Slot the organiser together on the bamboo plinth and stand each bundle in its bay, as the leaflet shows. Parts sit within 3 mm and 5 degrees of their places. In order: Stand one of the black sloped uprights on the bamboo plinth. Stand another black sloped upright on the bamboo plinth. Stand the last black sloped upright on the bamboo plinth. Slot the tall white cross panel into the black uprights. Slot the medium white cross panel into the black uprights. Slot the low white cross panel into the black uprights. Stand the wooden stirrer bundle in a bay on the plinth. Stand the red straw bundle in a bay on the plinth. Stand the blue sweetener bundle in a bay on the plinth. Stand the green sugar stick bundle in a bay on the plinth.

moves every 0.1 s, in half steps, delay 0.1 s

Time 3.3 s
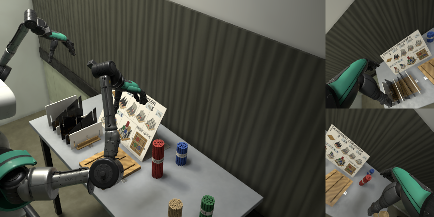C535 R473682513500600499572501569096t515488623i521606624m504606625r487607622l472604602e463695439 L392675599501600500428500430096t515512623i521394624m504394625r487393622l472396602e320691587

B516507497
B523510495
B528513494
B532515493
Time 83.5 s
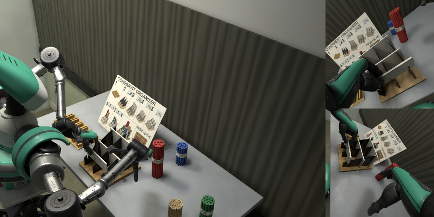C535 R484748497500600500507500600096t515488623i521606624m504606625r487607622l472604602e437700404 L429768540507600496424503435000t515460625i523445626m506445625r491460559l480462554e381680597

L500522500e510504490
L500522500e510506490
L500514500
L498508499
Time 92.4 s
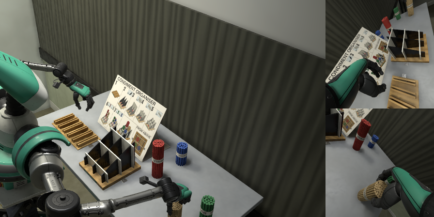C535 R520760460500600500548500588050t515511624i524574626m507578625r490540566l478539560e436700404 L409748605500600500401500514026t515473624i524433625m506433625r490460566l478461560e301698618

R500482500t501517498r500500497
R496462502t501518497i499489498m500490497r500500497l501500497
R489438515
R477422531500498500500m500490498r500500497
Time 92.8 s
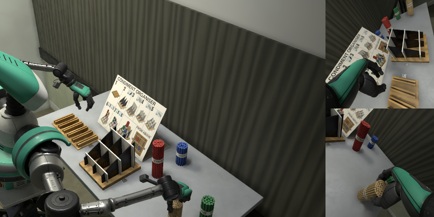C535 R520755461500600500548500588046t516514624i524573625m506577625r490540562l479539556e435699403 L409748605500600500401500514026t515473624i524433625m506433625r490460566l478461560e301698618

R462428554500496500500r500500497l500500498
R448446574500494500500
R443460582500492500500
R441464586502492501500t500519497r500501498l500501498
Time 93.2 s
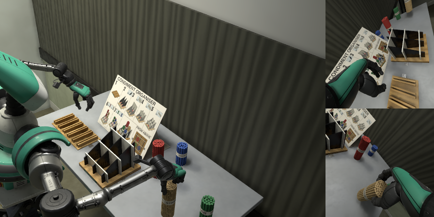C535 R511741474501600500545500589046t516513624i524573625m506576625r491540559l479539553e435698403 L409748605500600500401500514026t515473624i524433625m506433625r490460566l478461560e301698618

R438466587502492501500
R438466587502492501500
R438466587500492500500r499501499l500501499
R441466586500492500500e546520524
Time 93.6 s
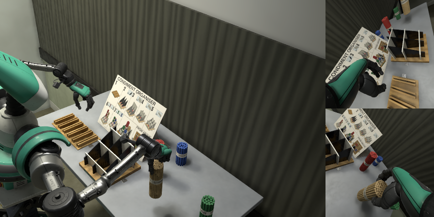C535 R498734493500600500540500592046t515513624i524573625m506576625r491541557l479540552e440698406 L409748605500600500401500514026t515473624i524433625m506433625r490460566l478461560e301698618

R441466586502492501500
R441464586502492501500t501519497r500502499l500501500
R439466585499492502500
R438466587500492500500
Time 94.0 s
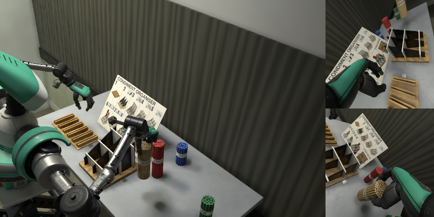C535 R486726512500600500535500594046t515513624i524573625m506576625r490542556l478541551e453704415 L409748605500600500401500514026t515473624i524433625m506433625r490460566l478461560e301698618

R440464588502492501500
R441464586502494501500e571526597
R441466586500494500500e564518604
R438466587500492500500e555506613
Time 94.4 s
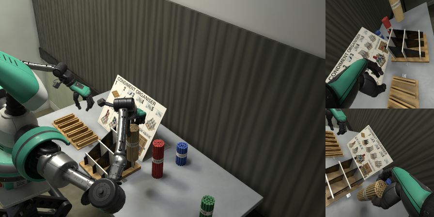C535 R473719531500600500530500595046t515513624i524573625m506576625r490543556l478542551e469710436 L409748605500600500401500514026t515473624i524433625m506433625r490460566l478461560e301698618

R439470585500492500500
R446476577500492500500
R464498551
R482516522
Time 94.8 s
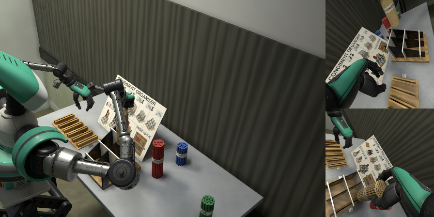C535 R461714548500600499524501597046t515513624i524573625m506576625r490543556l478542551e476710456 L409748605500600500401500514026t515473624i524433625m506433625r490460566l478461560e301698618

R494516506 L499498497
R498508499
hold
R500500500
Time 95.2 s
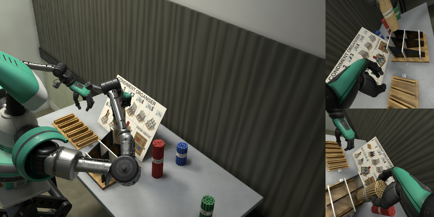C535 R460717550500600500524500597046t515513624i524573625m506576625r490543556l478542551e476711456 L409748605500600500401500514026t515473624i524433625m506433625r490460566l478461560e301698618

hold
hold
hold
R495510501499500497500
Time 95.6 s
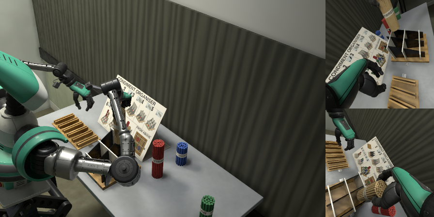C535 R460717550500600500524500597046t515513624i524573625m506576625r490543556l478542551e476711456 L409748605500600500401500514026t515473624i524433625m506433625r490460566l478461560e301698618

R492522502500500496500
R494542503
R497558501499500497500
R498568499
